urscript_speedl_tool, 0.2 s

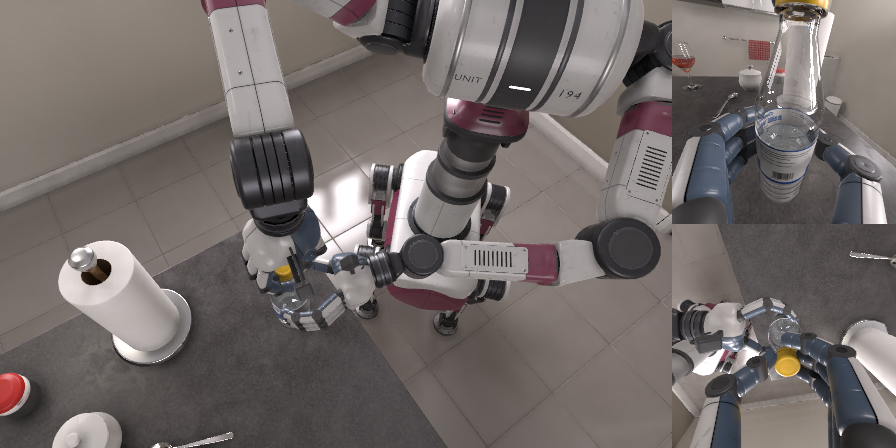R -56 573 267, 0 100 0, -90 -1 -43, 21, tips 0 -17 144, 23 6 142, 0 22 147, -23 18 146. L -63 697 273, -95 17 -26, -27 -1 96, 50, tips 0 36 144, 23 -30 146, 0 -32 146, -23 -32 146. Camera 790, 2 86 52, 100 -2 0

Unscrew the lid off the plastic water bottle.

speedl(in_tool([-0.010, -0.017, -0.001, 0.01, 0.00, -2.11]), a=5) # right
rq_move(243) # right
set_thumb([0.000, 0.023, -0.020]) # right
set_index([0.000, -0.015, -0.007]) # right
set_middle([0.000, -0.013, -0.007]) # right
set_ring([0.000, -0.015, -0.008]) # right
speedl(in_tool([0.000, 0.000, 0.000, 0.00, 0.00, 0.00]), a=5) # left
rq_move(183) # left
set_thumb([0.000, 0.000, 0.000]) # left
set_index([0.000, 0.000, 0.000]) # left
set_middle([0.000, 0.000, 0.000]) # left
set_ring([0.000, 0.000, 0.000]) # left
